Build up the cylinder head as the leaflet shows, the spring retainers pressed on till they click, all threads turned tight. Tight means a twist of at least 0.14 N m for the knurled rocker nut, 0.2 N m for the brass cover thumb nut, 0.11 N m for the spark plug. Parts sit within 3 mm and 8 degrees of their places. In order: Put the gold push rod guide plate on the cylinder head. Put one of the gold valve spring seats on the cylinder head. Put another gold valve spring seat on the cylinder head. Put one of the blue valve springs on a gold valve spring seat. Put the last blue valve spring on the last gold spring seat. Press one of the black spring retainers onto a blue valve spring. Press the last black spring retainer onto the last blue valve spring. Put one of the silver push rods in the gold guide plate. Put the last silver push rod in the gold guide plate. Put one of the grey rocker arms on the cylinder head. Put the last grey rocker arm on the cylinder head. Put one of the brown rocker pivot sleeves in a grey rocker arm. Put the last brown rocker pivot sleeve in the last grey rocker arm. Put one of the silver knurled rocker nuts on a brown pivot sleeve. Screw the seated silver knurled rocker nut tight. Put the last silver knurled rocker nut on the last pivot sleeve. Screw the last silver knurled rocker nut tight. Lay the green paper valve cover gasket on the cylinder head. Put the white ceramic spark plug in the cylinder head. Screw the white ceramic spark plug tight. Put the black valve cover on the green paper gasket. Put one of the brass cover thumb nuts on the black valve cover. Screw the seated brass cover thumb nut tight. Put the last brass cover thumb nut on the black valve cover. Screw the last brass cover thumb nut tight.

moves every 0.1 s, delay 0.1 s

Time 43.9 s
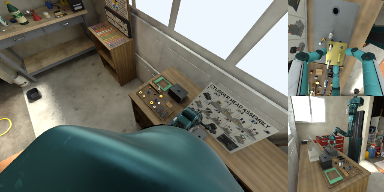C560 R575686303500600500406500465054t500464652i531518652m471517652e516649252 E530559

Ri493492497m503496499
Ri494492498m503496499
R501500500i494492498m503496499
Ri494492498m503496499
Ri494492498m502496499
R500505500i493492498m502496499
R500514500i493492497m502496499
R499520500i493492497m502496499
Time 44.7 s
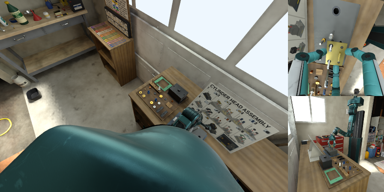C560 R576687303500600500406500465054t500464652i531518652m471517652e516649251 E530559

R499521500i493492497m502496499
R500516500i494492498m502496499
Ri494492498m502496499
R500501499i494492498m502496499
Ri493492498m502496499
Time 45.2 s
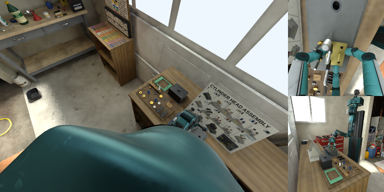C560 R576695303499600500406499465054t500464652i531518652m471517652e514650250 E530559

R500500500i493492498m502496499
Ri493492498m502496499
Ri493492497m502496499
Ri493492497m502496499
Ri493492497m502496499
Rt500504499i497496499m501498500
Rt500501500i500500501m501500500
Rt500499500i501501500m499501500
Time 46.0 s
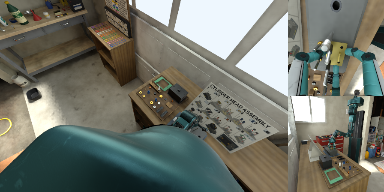C560 R576695303500600500406500465054t500464652i531518652m470517652e514650250 E530559

Rt500498500i501501500m498501500
Rt500498500i501501500m498501500
Rt500497500i503502500m496502500
Rt500497500m496502500
hold
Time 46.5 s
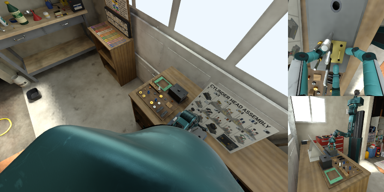C560 R576695303500600500406500465060t500461653i534519653m468518652e514650250 E530559

hold
hold
R500494500m499501501
R500483500
R500476500
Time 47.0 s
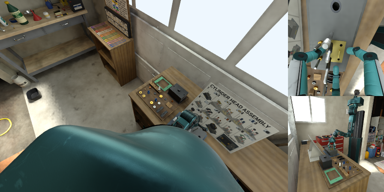C560 R576694303500600500406500465066t500459653i536521653m465520652e514650250 E530559

R500476500500501500500
R500483500
R500492500500500500500
hold
hold
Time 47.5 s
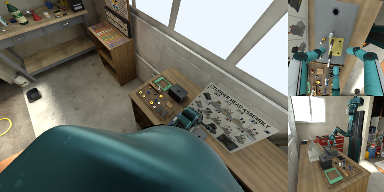C560 R576685303500600500406500465066t500459653i536521653m464521653e516649252 E530559

R499486501500499500500t500503500i497498500m503498500
R496471504500497501500t500509500i493496500m508495500
R488464513500495501500t500512500i489494500m511494500
R479467523499493500500t500513500i489494500m511493500
R468479535500492500500t500503499i496498499m505497498
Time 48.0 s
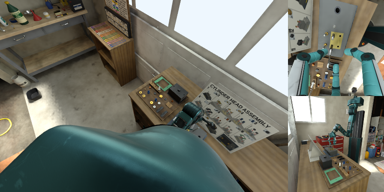C560 R572674307500600500408500460048t500468653i529516653m472516653e518649255 E530559

R460493543500492500500t500514495i483490493m517490492
R456507546500494501500t500503500i496498500m503498500
R455514546500495501500t500510497i488493496m511493496
R455520545500496501500t500496502i505503503m495503503
R456522544t500497501i504502502m496502502
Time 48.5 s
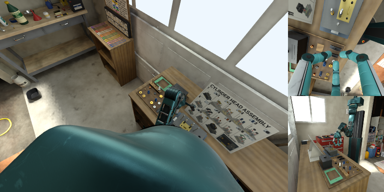C560 R551674329500600499414500450022t500479650i516509650m484509650e517647264 E530559

R456525542501498500500
R456526541501497500500
R456526541501496501500t500500501
R456526541501495501500
R457527541501493500500
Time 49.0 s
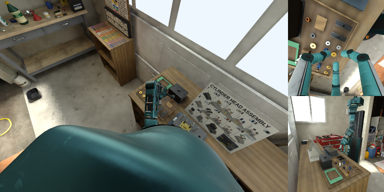C560 R528687351500600499416499445032t500475652i521512652m479512652e511644276 E530559

R457526541501491500500
R459525539501489501500
R462523537501487501500
R471517528501487501500
R482510518501488500500
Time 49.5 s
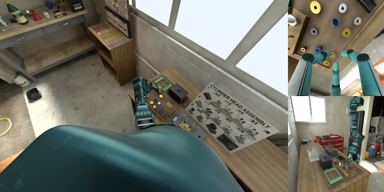C560 R506700371500600499428499430032t500476653i521512652m479512652e503634293 E530559

R493505508501493500500
R499502503
hold
hold
hold
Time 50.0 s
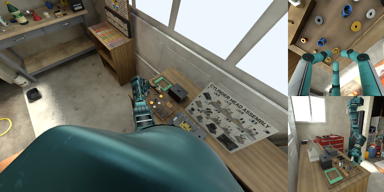C560 R503702375500600500435500424032t500476653i521512652m479512652e501631298 E530559

R500500500
hold
hold
R501509499t500498500i501501500m498501500
R501519498
R500522499
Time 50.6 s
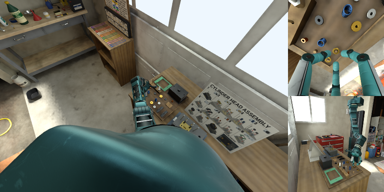C560 R503704375500600500435500424033t500475653i521512652m479512652e501631298 E530559

R500519500501499500500
R500511500
R500504500
hold
hold
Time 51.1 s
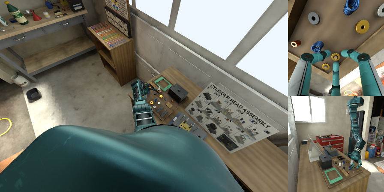C560 R503711374500600500435500424035t500474653i522513652m477513652e501629300 E530559

hold
hold
Rt500503500i498499500m502499500
Rt500505500i496498500m504498500
Rt500505500
Rt500505500i496498500m504498500
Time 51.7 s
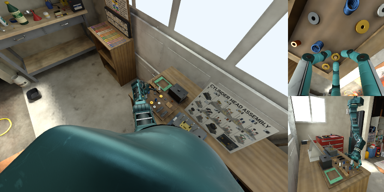C560 R503711374500600500435500424030t500477653i520512652m479512652e501629300 E530559

Rt500505500i496498500m504498500
Rt500505500i496498500m504498500
Rt500506500i496498500m504498500
Rt500501500i499499500m501499500
R501500499t500502498i497498498m503498498
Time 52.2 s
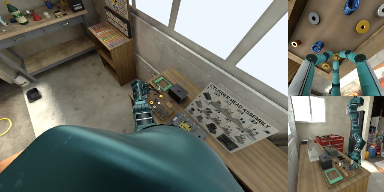C560 R503711375500600501435501424021t500482653i517510653m483510653e501629300 E530559

R504490497
R510478493
R523470484500502500500t500503499i498499499
R535466476500505500500
R542465472499507501500
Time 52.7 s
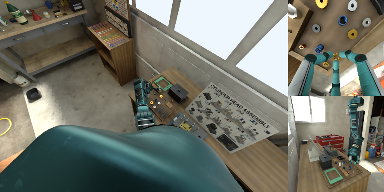C560 R510702370500600501434501425021t500482652i517510652m484509652e504635292 E530559

R545466470499508500500
R546469470499508500500
R547471469499508500500
R548472467499509500500
R548474466500509500500
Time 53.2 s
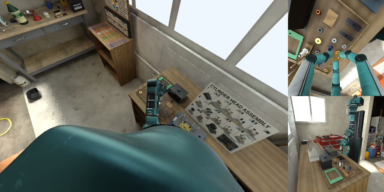C560 R533685354499600501424500435021t500482652i517510652m484509652e512642279 E530559

R549477465499509499500
R550479464499509499500
R549481463499508499500
R548484462499508500500
R548487460499508500500
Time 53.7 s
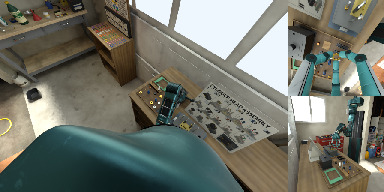C560 R558674335500600501415500448021t500482652i517510652m484509652e519645271 E530559

R547491459500507500500
R542500461500507499500
R536509465499507499500
R524517476499506499500
R512520489500504500500
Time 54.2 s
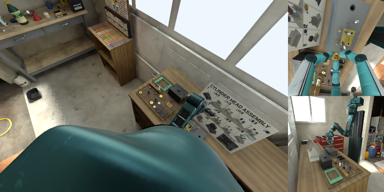C560 R580673315499600500408500460021t500482652i517510652m484509652e525646264 E530559

R503515497
hold
R500501500
hold
hold
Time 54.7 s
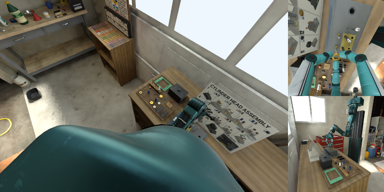C560 R582678313499600501408500462021t500482652i517510652m484509652e525647261 E530559

hold
R500506500
R500512500
R500515500
R500514500
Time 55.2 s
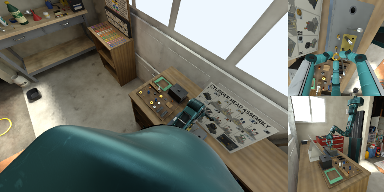C560 R582682313499600500408500462021t500482652i517510652m484509652e524647261 E530559

R500514500m502500500
R500515500
R500518500
R500519500
R500518500i497498499m503499499
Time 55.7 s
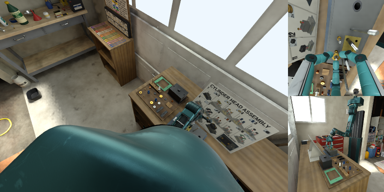C560 R582690314499600500408499462021t500482652i517510652m483510653e523648259 E530559

R500515500
R500509500
hold
hold
R500500500
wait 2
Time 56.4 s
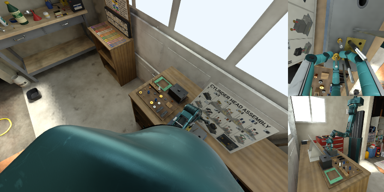C560 R582695314499600501408500462021t500482652i517510652m483510653e522648258 E530559

Rt500501500i498499499m502500499
Rt500501500i501500500m501500500
Rt500499500m499501500
Rt500498500i502501500m498501500
Rt500497500i502501500m497501500
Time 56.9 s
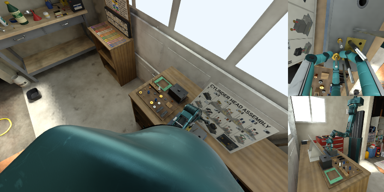C560 R582695314499600501408500462023t500481653i517510652m483510653e522648258 E530559

Ri503502500
hold
hold
R500494500i503502501
R500484500
R500474501500499500500t500499500i500500501
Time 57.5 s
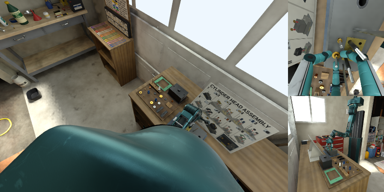C560 R582695313499600501408500462028t500479653i520511652m480511653e522648258 E530559

R500468503499497500500i499499500
R500467514499493500500
R501471531500490500500
R499479546500489500500
R497487555500489500500
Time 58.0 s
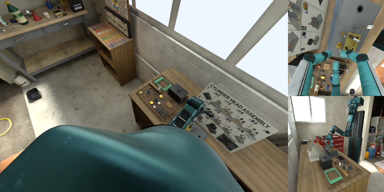C560 R582679320500600500411500454029t500478653i520511653m480511653e526646265 E530559

R493496559500489500500
R489504559500490500500
R487511557500491500500
R487517554501492500500
R489519546501493499500
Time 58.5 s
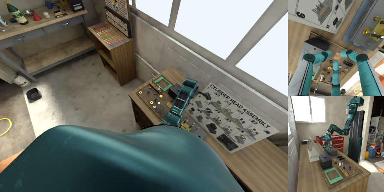C560 R578678349500600499422499438029t500478653i520511653m480511653e532637284 E530559

R492515533501494499500
R496509519501495500500
R499504507
hold
hold
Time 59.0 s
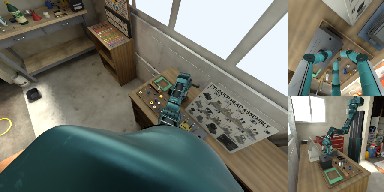C560 R574685365500600499428499430029t500478653i520511653m480511653e533630293 E530559

R500500500
hold
hold
hold
hold
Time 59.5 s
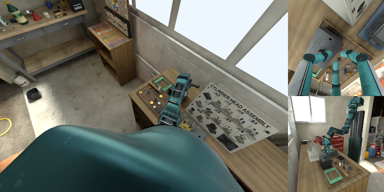C560 R574685365500600499428500431029t500478653i520511653m480511653e533631293 E530559

B500500503
B500500513
B500500529
R499500501 B500500544
R498500501 B500500556
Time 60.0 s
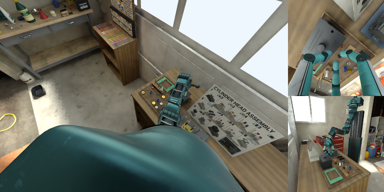C560 R574685365500600500428500431029t500478653i520511653m480511653e534631293 E530559

R498500501 B500500565
B500500571
R499500500 B500500575
B500500575
B500500573
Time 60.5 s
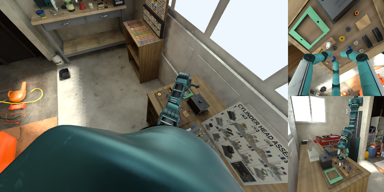C560 R574685365500600499428500431029t500478653i520511653m480511653e535630292 E530559

B500500567
B500500558
B500500546
R501500499 B500500533
R502500499 B500500518
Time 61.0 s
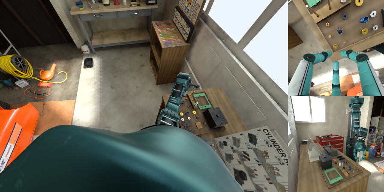C560 R574685365500600499428500431029t500478653i520511653m480511653e534630293 E530559

hold
R502500499
hold
hold
hold
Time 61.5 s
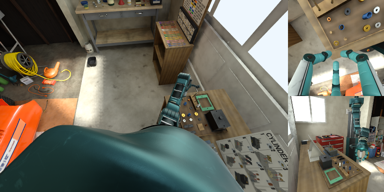C560 R574685365500600499428500431029t500478653i520511653m480511653e533631293 E530559

hold
E493500
E473501
E442502
E409502
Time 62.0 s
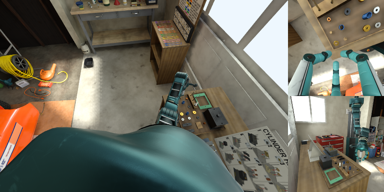C560 R567685368500600499432500427029t500478653i520511653m480511653e530631295 E527560

E379503
E358503
E349504
E351504
E365504
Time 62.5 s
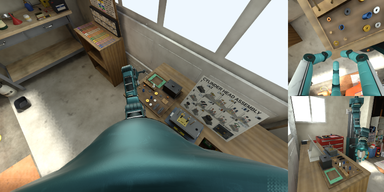C561 R470685379500600500492500400029t500478653i520511653m480511653e486630298 E489561

E390503
E424502
hold
hold
hold
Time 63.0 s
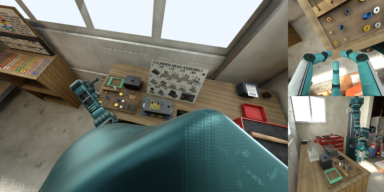C562 R407684348501600500539500408029t500478653i520511653m480511653e458630284 E461561

hold
hold
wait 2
R504508503
R508518506
R507529505500501500500
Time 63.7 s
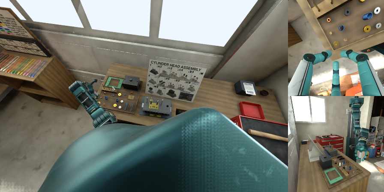C562 R406687348501600500540500408029t500478653i520511653m480511653e458630283 E461561

R503535502
R500533500
R500525500501501501500
R499513500
hold
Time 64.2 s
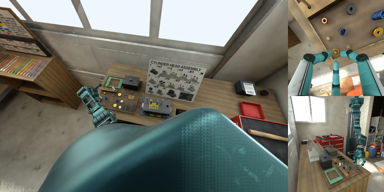C562 R408702348500600500538500408029t500478653i520511653m480511653e458629285 E461561

R500500500500500500500
hold
hold
hold
R499508498500504500500
R499517496500507500500
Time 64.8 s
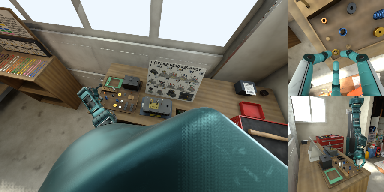C562 R407702349500600500538500408029t500478653i520511653m480511653e458629285 E461561

R498521497500506500500
R499519499
R500512500
R500505500
hold
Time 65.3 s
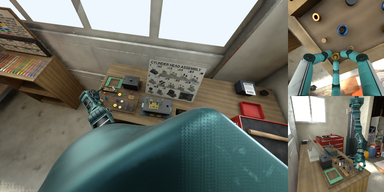C562 R407711348500600500531500405027t500478653i520511653m482511652e454625288 E461561

hold
hold
Rt500505500i496498500m504498500
hold
Rt500506500i496498500
Rt500501500m501500500
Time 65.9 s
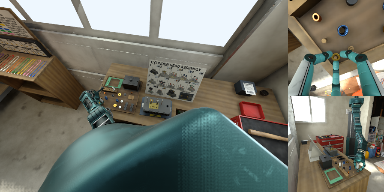C562 R407711348500600500531500405023t500481653i518510653m483510653e453624288 E461561

Rt500503498i497498498m503498498
hold
R501495500500501500500
R502483500500502500500
R509472499500506500500
R521468496500513500500
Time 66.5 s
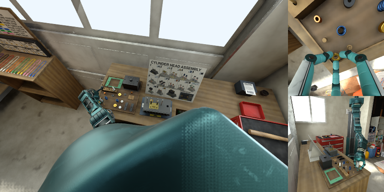C562 R408706347500600500529500404021t500482652i517510652m484509652e456627285 E461561

R534469495500518500500
R544472494500520500500
R549476494499521499500
R551480495499522499500
R552480496499522499500
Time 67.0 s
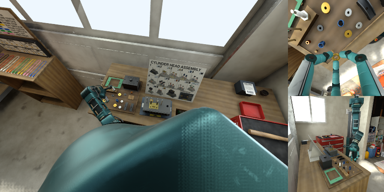C562 R427692345499600500496500400021t500482652i517510652m484509652e468638276 E461561

R552481495499522499500
R551481496500523499500
R550481497500523499500
R550480499499523499500
R550479500499524499500
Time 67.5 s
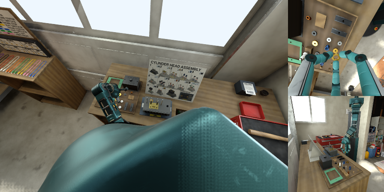C562 R454681343499600501457500410021t500482652i517510652m484509652e478643272 E461561

R550480500499525499500
R550482501500525499500
R551483502500525499500
R551485503500524499500
R553488503499524499500
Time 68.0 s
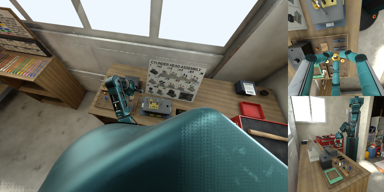C562 R480672343499600501422500437021t500482652i517510652m484509652e484643274 E461561

R553492503499524499500
R553495503500524499500
R553499503500523499500
R553502503500523500500
R552505503500524500500
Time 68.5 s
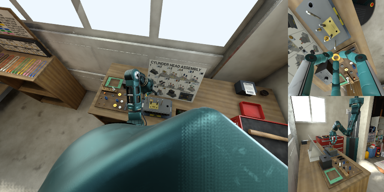C562 R508669344500600500403500475021t500482652i517510652m484509652e493641280 E461561

R548509502500525499500
R542513502500525499500
R531515501500522499500
R518514501500518499500
R507510500500512499500
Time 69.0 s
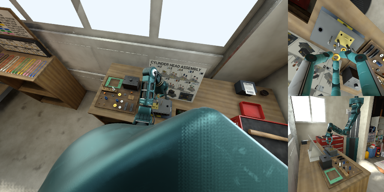C562 R529675345500600500402500517021t500482652i517510652m484509652e501638286 E461561

hold
hold
hold
hold
hold
R499507500
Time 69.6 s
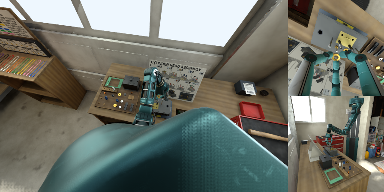C562 R531677345500600500403500525021t500482652i517510652m484509652e502637287 E461561

R498513500
R498516500
R498515500
R499516500
R500516500
